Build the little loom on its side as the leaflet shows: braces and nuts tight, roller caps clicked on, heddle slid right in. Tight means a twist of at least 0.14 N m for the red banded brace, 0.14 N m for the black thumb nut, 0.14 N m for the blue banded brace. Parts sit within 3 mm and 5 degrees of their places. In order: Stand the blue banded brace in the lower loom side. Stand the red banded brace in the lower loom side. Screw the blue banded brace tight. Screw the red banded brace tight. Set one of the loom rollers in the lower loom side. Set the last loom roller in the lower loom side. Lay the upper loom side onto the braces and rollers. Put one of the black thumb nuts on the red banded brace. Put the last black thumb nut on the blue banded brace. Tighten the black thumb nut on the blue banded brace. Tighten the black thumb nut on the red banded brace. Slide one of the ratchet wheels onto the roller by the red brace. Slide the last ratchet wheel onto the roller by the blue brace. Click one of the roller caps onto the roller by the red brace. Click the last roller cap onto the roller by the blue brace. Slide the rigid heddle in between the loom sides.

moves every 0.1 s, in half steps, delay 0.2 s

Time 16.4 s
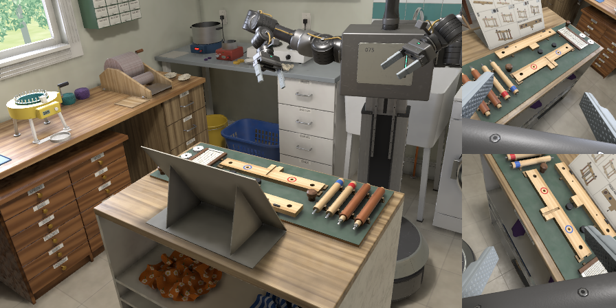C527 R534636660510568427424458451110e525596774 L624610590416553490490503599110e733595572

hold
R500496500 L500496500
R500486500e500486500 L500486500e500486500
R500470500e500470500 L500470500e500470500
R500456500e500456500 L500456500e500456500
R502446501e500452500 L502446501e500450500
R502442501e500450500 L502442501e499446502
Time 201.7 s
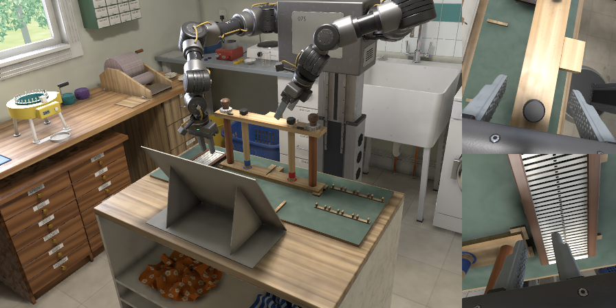C527 R467685622511598514419501559032e461586665 L537636585460587530559500581078e624554556

hold
hold
R501522496 L491516506
R501544491500502503500 L485534511
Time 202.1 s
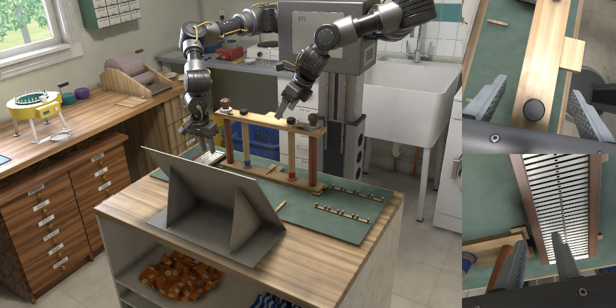C527 R468685622511598514419501559032e461586665 L537636585460587530559500581078e624554556

R503558490 L479544515
R503552490499502502500 L480538510
R501542496 L485532511
R500530500 L489526512
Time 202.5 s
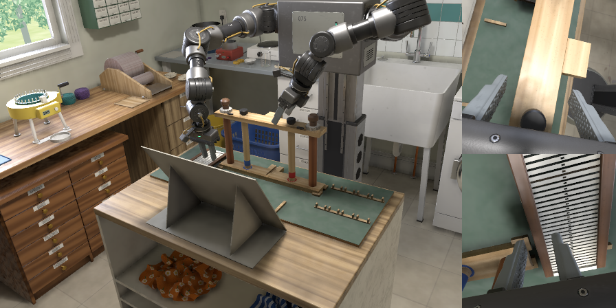C527 R468693620510598514419500559032e463591663 L534642587460587530559500581078e620558555

R502518501 L493516510
L498506503
hold
hold
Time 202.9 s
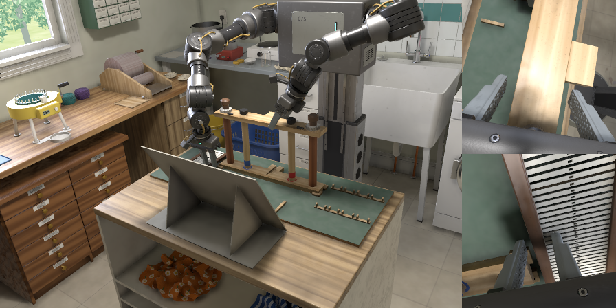C527 R468699620510599514420500560032e465596661 L532647589460587530559500581078e616562555

R500500500500500500468 L500500500500498500472
hold
hold
hold
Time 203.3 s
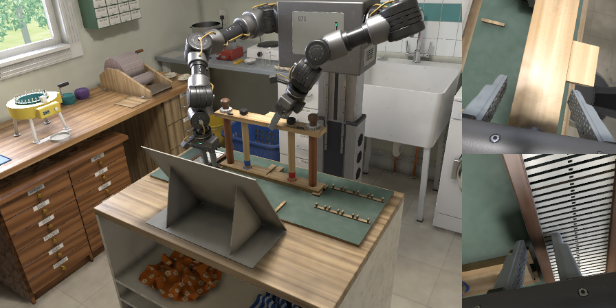C527 R468699620510599514420500560032e465596661 L532647588459587529559500581070e616562555

hold
hold
R498488503 L500500500500500500493
R494464508498498499500 L500500500500500500504
R486440519491494499500
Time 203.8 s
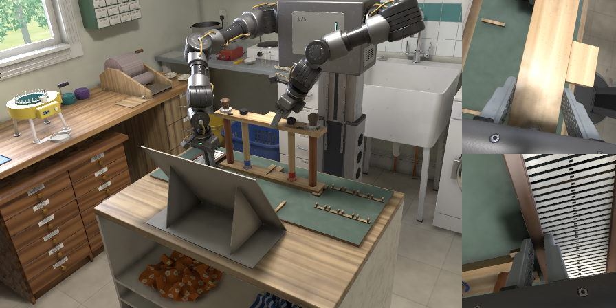C527 R468699620510599514420500560015e465596661 L532647589459587529558500581056e616562555

R480428535482486497500
R473428552474482496500
R468428561469478495500 L500500500
R467426563467476494500
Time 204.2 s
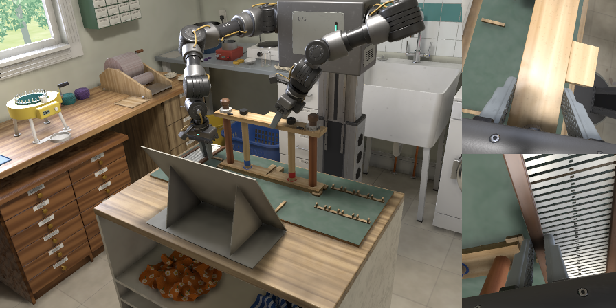C527 R466689623510599508417504556015e457588670 L532647588459587529558500581056e616562555

R468426561467476494500e455452645
R471428561467476494500e467464649
R478432561467476494500e479480645
R489440556466478493500e489492642
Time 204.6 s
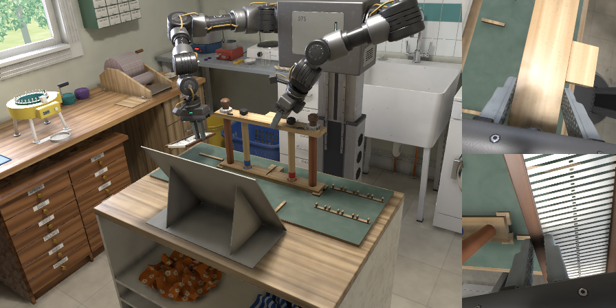C527 R459675635513598488410517540015e445579697 L532647589459587529558500581056e616562555

R506452549467478491500
R531468542468480487500
R553480533466480485500
R566492528467482484500
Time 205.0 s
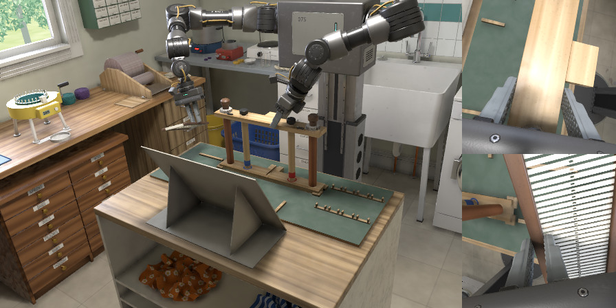C527 R457663646521593469406528520015e442576725 L532647589459587529558500581056e617562555

R576496525466482483500
R580498526466482483500
R582500527466482483500
R582500527466482483500
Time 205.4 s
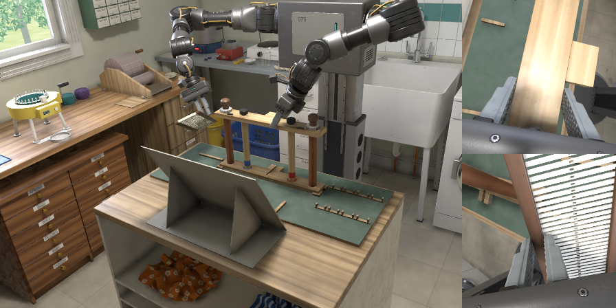C527 R469661652535581453408540500015e444582743 L532647589459587529558500581056e616562555

R582500527466482483500
R582500527466482483500
R583500528467482481500
R582500523467482484500
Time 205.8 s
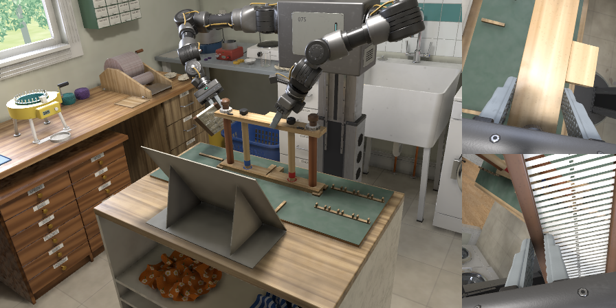C527 R485660657550564441415547479015e448588755 L532647589459587529558500581056e616562555

R583504515468482487500
R584508499467482491500e490530466
R589514483467482498500
R592518465466482503500
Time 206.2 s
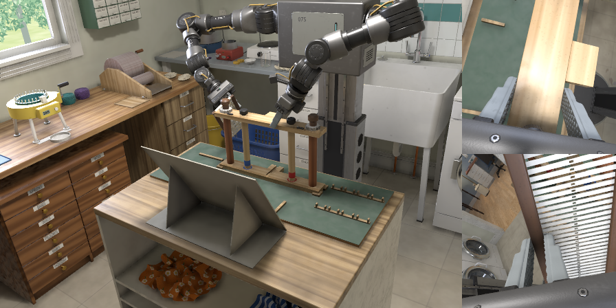C527 R501661662563544436424549458015e449593759 L532647589459587529558500581056e616562555

R596524453467482508500e488570415
R598528443465482511500
R598528435466482513500
R597528434466484513500
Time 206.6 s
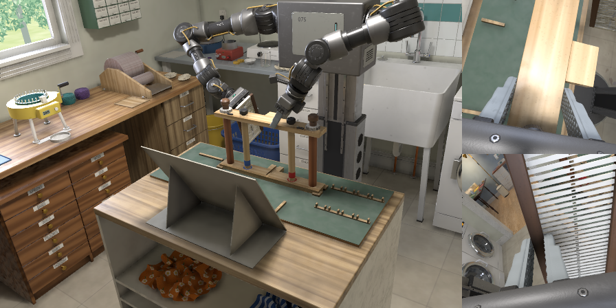C527 R519664656571530436430537439015e446602745 L532647589459587529558500581056e616562555

R594528435468484514500e518574390
R585528438471486513500e525566397
R571524440475486511500e527554408
R545520444481490509500e523538428
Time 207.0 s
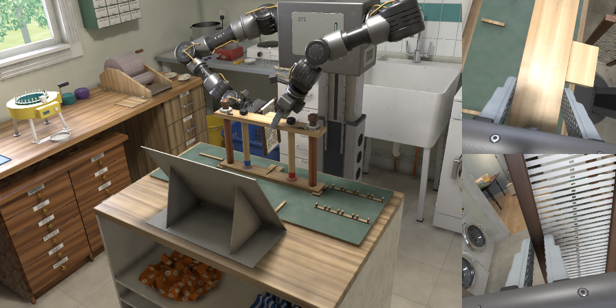C527 R538669644576521439436515425015e448618724 L532647589459587529558500581056e616562555

R520512448489494505500e515520445
R504508461495498504500e509508464
R498504479
hold
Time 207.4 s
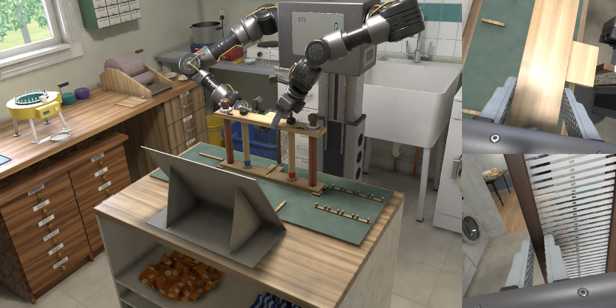C527 R548673633580518442441501419015e453627709 L532647589459587529558500581056e616562555

hold
R500498500
hold
R500498497498500499500
R496498495497500498500
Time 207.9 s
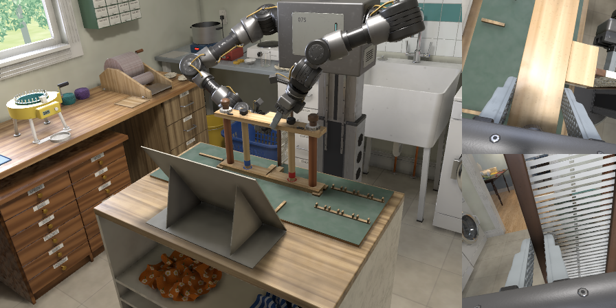C527 R548674630580518442441500419015e453627707 L532647589459587529558500581056e617562555

R495498494
R495498494
R495498494
R494500491
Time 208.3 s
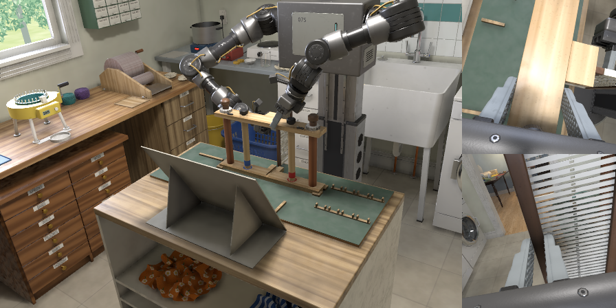C527 R547674629580517442441499419015e453627707 L532647589459587529558500581056e617562555

hold
hold
R500500500498500499500
hold
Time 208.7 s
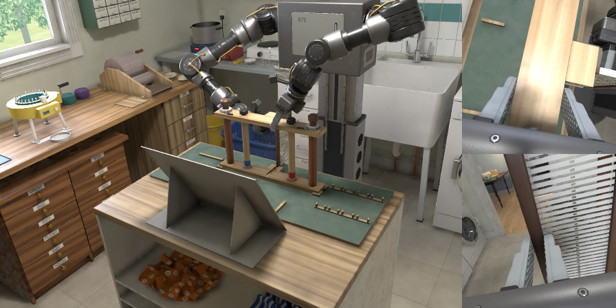C527 R546674628580517442441499419015e453627706 L532647589459587529558500581056e617562555

hold
hold
R492498487
R482498474
R476498465
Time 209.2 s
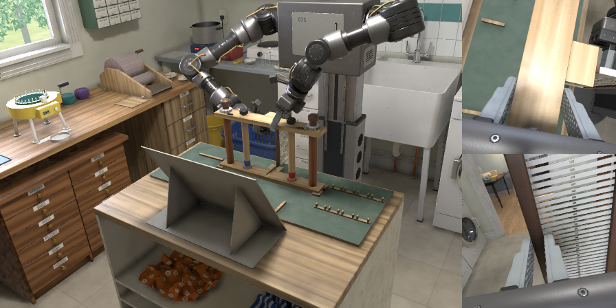C527 R546674628580516442441499419015e453627706 L532647589459587529558500581056e617562555

R476500465
R476500465
R476500468
R476500468
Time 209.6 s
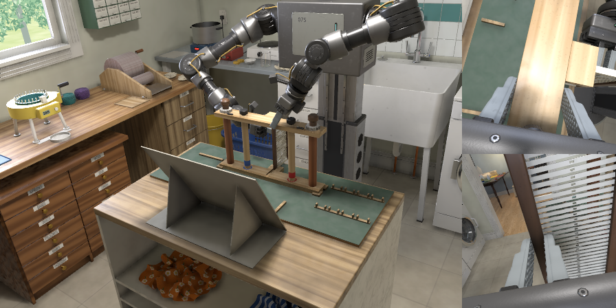C527 R542673622580516442441499419015e453626704 L532647589459587529558500581056e617562555

R479500470
R483498475
R487498481
R489500485
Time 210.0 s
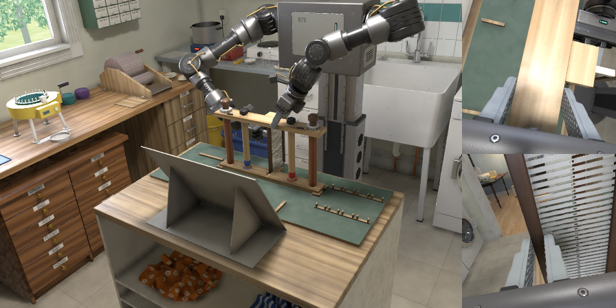C527 R538674616580516442441499419015e453625701 L532647589459587529558500581056e616562555

R489500487
R493500493
hold
hold
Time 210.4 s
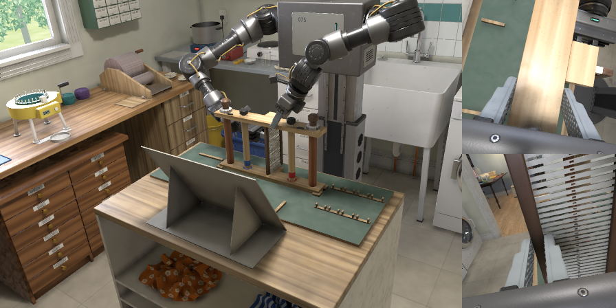C527 R535674613580516442441499419015e454625699 L532647589459587529558500581056e616562555

R500500500
R500502500500502500513 L500500500500500500524
R502502501e500496497
hold
hold
